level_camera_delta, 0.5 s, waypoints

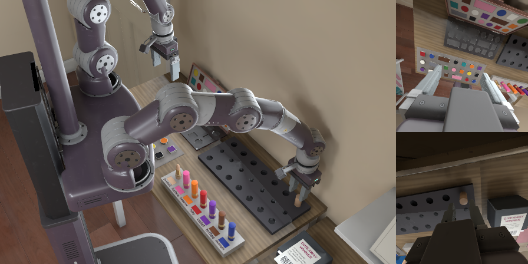R 304 1182 914, -2 100 0, 58 1 -81, 34. L -118 1006 1310, 1 100 0, 64 0 -77, 94. Base. Camera 1260, 0 71 71, 100 1 0

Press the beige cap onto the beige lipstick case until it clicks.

R507503499500500499500 L499500500500501499500 B500500500
